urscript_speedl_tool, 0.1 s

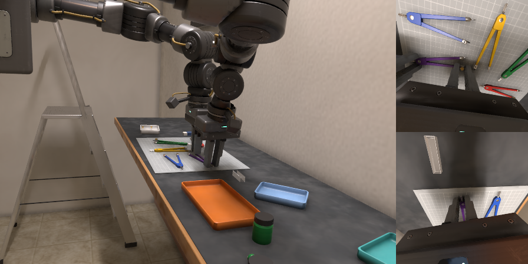R 50 240 771, -9 98 16, -87 0 -50, 15. L 10 234 869, 0 100 0, -31 0 95, 14. Base. Camera 257, 1 21 98, 100 -6 0

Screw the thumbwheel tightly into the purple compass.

speedl(in_tool([0.000, 0.000, 0.000, 0.00, 0.00, 0.00]), a=5) # right
rq_move(236) # right
speedl(in_tool([0.000, 0.000, 0.000, 0.00, 0.00, 0.00]), a=5) # left
rq_move(223) # left
set_base([0.000, 0.000, 0.00])
